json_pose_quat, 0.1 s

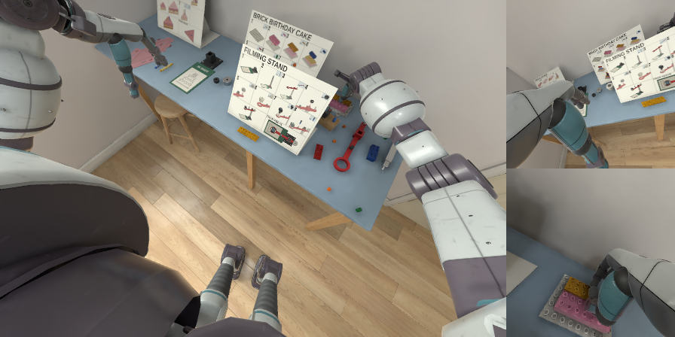R 956 -204 28, 5 8 -100, 94 -35 2, 0, tips 25 51 127, 28 69 130, 9 54 89. L 489 449 345, 0 0 -100, -100 0 0, 119, tips 21 14 152, 30 -130 154, 6 -130 154. Base. Camera 156 19 681, 39 13 -91, 31 -95 0
{"right": {"position": [0.956, -0.204, 0.028], "rotation": [0.020, -0.820, -0.570, -0.046], "gripper": 0.000, "thumb": [0.025, 0.051, 0.127], "index": [0.028, 0.069, 0.130], "middle": [0.009, 0.054, 0.089]}, "left": {"position": [0.489, 0.449, 0.345], "rotation": [0.000, -0.707, 0.707, -0.001], "gripper": 0.119, "thumb": [0.021, 0.014, 0.152], "index": [0.030, -0.130, 0.154], "middle": [0.006, -0.130, 0.154]}, "base": [0.000, 0.000, 0.000]}

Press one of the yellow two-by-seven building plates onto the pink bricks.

{"right": {"position": [0.952, -0.204, -0.002], "rotation": [0.021, -0.820, -0.570, -0.035], "thumb": [0.025, 0.052, 0.130], "index": [0.028, 0.066, 0.132], "middle": [0.009, 0.054, 0.085]}, "left": {"position": [0.493, 0.449, 0.344], "rotation": [-0.001, -0.707, 0.707, 0.000]}}
